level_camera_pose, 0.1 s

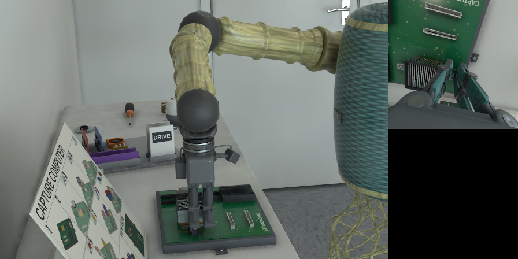R -4 568 1145, 0 100 0, 5 0 -100, 15. Camera 626, -1 31 95, 100 3 0
R499642536500600500505500400015

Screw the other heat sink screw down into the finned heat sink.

R499643536500600500511500401000
